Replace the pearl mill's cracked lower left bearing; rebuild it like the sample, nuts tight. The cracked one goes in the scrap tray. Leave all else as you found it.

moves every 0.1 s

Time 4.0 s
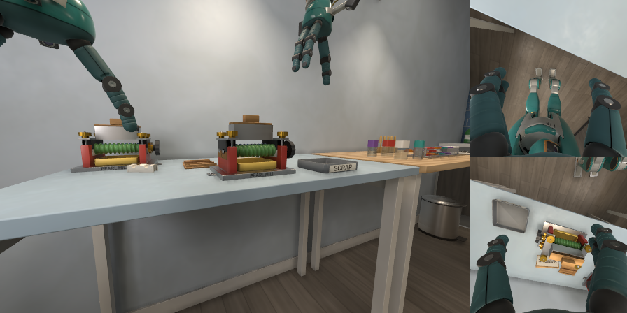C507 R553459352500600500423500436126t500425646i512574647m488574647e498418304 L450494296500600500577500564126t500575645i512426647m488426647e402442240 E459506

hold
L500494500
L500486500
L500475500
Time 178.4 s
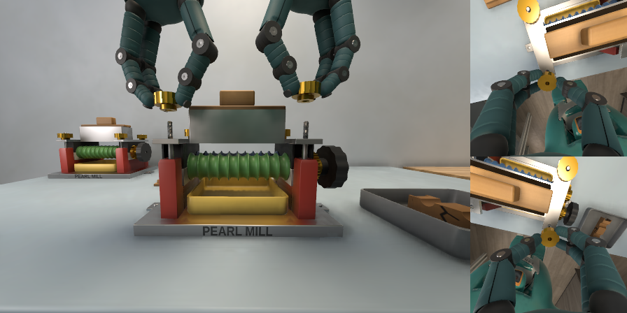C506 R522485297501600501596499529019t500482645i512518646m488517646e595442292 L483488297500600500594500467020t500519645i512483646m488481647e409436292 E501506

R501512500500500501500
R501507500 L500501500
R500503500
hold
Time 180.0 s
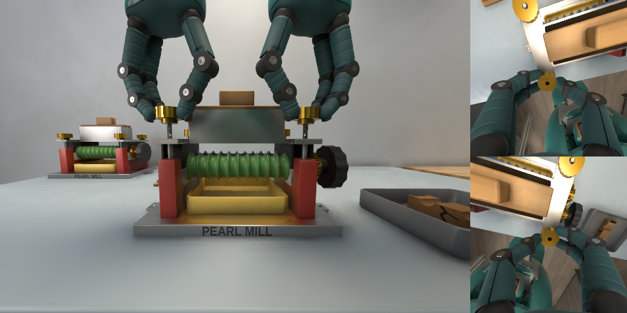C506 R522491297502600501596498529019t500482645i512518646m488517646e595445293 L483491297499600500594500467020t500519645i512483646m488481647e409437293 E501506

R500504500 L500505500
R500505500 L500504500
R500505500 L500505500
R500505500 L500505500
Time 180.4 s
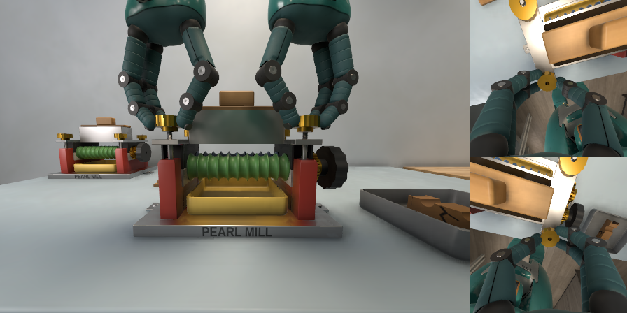C506 R522493297502600501596498529019t500482645i512518646m488517646e595446293 L483494297499600500594500467020t500519645i512483646m488481647e409437292 E501506

R500505500 L500505500
R500504500 L500504500
R500505500 L500504500
L500505500
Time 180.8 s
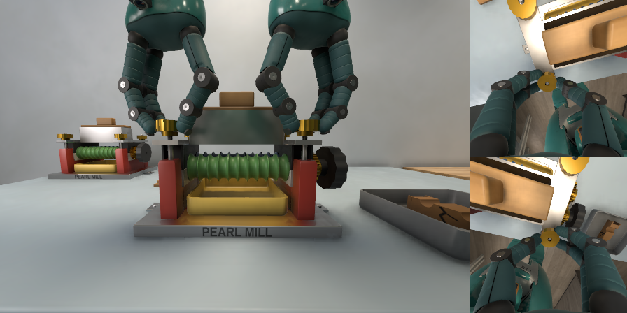C506 R522494297501600502596498529019t500482645i512518646m488517646e595447294 L483495297499600500594501467020t500519645i512483646m488481646e409438293 E501506

R500500501 L500500501
Rt500516493i500486495m500486495
R500500500
L500500500
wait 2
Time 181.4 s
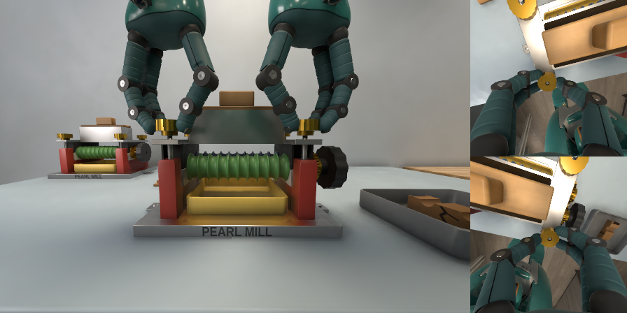C506 R523494297502600501596498529019t500482645i512518646m488517646e595447294 L483495297499600500594501467020t500519645i512483646m488481646e409438293 E501506

R500500501500500501500t500513495i500489496m500490497 Lt500488495i500508497m500511496
R500499501499500502500t500504499i500496499m500496499 L500499500t500496499i500503499m500504499
Rt500499500i500501500m500501500 Lt500501500i500499500m500499500
R499499500 L499500500
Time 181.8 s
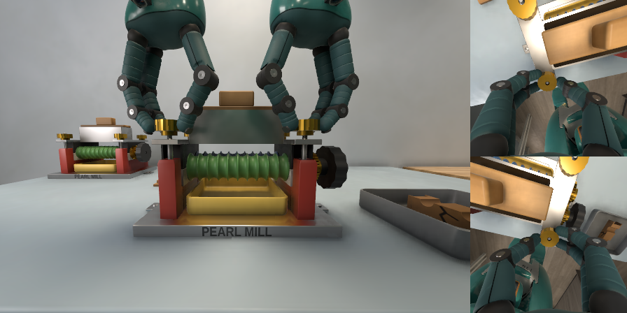C506 R523494297500600500596500529022t500480645i512519646m488518646e596448293 L483494297499600500594501467023t500520645i512481646m488480647e409438293 E501506

R496500496t500499500i500502500m500502500 L494500500t500502500i500498500m500498500
R494501490t500498500i500502500m500502500 L488501499t500502500i500497500m500498500
R495501480t500498500 L482502492500501500500
R499501474i500497499m500500499 L481502483t500497499
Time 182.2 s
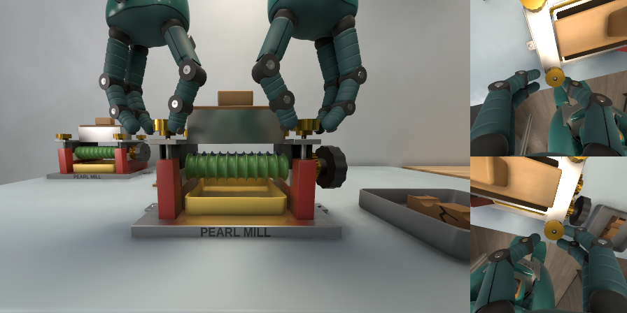C506 R521494292500600501596500529030t500478645i512529648m488521647e595447294 L478495294500600500594500466033t500528646i512479646m488478647e404439291 E501506

R512501488i500492498 L499501480t500494498
R523500509i500490498 L521500485t500494498
R515501521m500501500 L525500502t500499500i500499500
R499501524t500499500i500499500m500502500 L515501519m500499500e514499507
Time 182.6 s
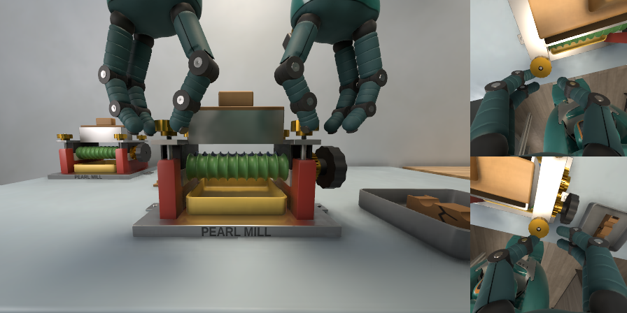C506 R527494295499600499596501529028t500476645i512520646m488521646e600448291 L483495291499600500594501466032t500522645i512470648m488478647e409438293 E501506

R492501526i500502501m500502501 L509501529
R495501528 L508501530t500501500i500510498
R490502514t500507499 L497501523i500509498
R481501497t500506499i500501500e482495508 L485500512i500503500m500505499
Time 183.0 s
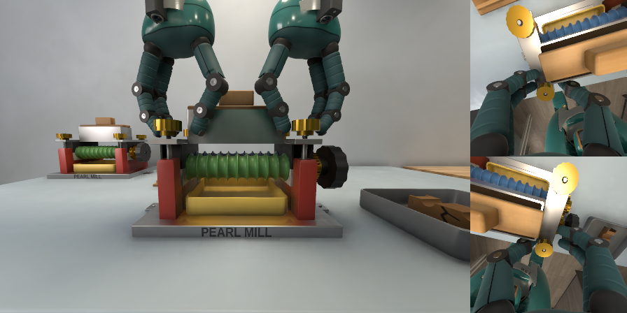C506 R522494302500600500596500529029t500477645i512522647m488523647e596450294 L484495301499600499594500466030t500524645i512478646m488475647e410439294 E501506

R485499482t500501500i500501500 L482499494i500500501m500504499
R498499473t500499500 L487499481
R505500468 L487501476t500499500i500499500m500501500
R505500470m500493498 L484501476t500494499
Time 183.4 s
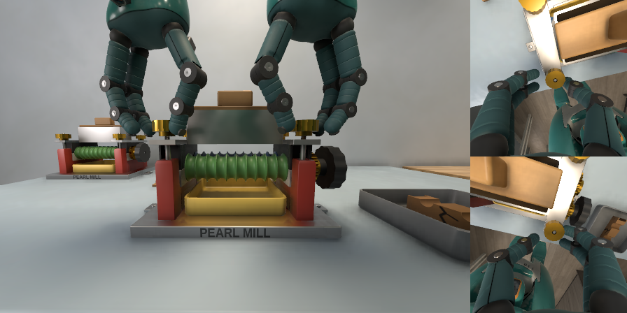C506 R521494292500600501596500529033t500477645i512529648m488524647e594447294 L478495294500600500594500466035t500529646i512478647m488477647e404439291 E501506

R512500487i500493498m500497499 L499500478t500492499
R521500510i500493498m500499500 L520500485
R516501522i500498499 L525501502t500499500e523495511
R500501524m500501500 L515501520t500501500
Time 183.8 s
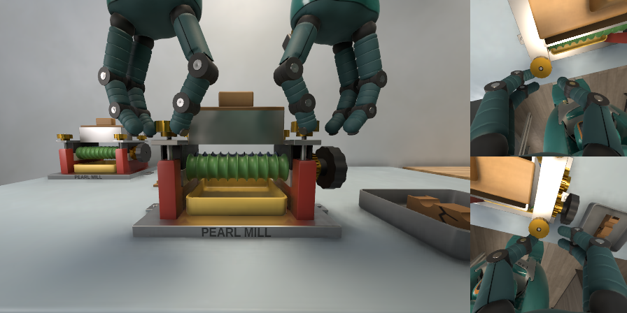C506 R527494295499600500596501529032t500473646i512522646m488523647e600449291 L483495291499600500594501466032t500523645i512470648m488477647e409437293 E501506

R492500525i500501501 L509500529
R495501527 L508501529500500499500i500510498
R490501514t500507499e488498506 L497501522i500509498
R481501497t500506499e480494508 L485500512i500503500
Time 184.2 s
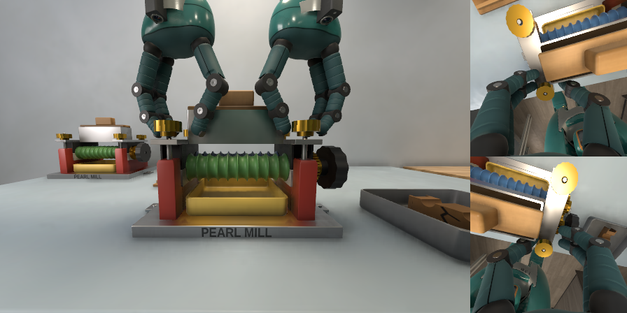C506 R522494302500600500596500529030t500476646i512523647m488523646e596450293 L484495301499600500594500467030t500524645i512478646m488475647e410439294 E501506

R485499482t500502500 L481500495i500500501m500504499
R498500473t500499500 L487500481i500498501
R504500468m500494499 L487500476i500499500m500500499
R505500470m500493499 L484501476t500494499
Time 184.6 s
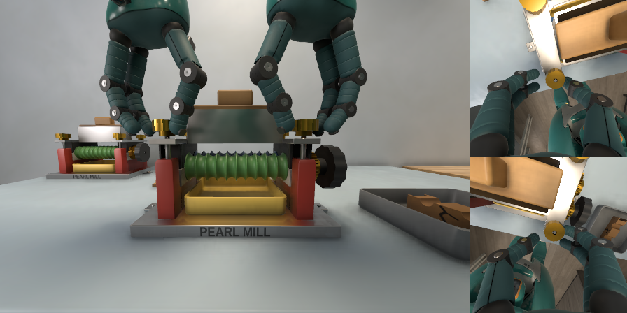C506 R521494292500600501596500529034t500476645i512530648m488524647e594447294 L478495295500600500594500467035t500530646i512477647m488478646e404439291 E501506

R513500487i500493498m500497500 L499500478t500492499m500499500e502492497
R522500510i500492498m500499500 L520500484
R515501522i500498499 L525500502t500499500
R499501524 L516501520
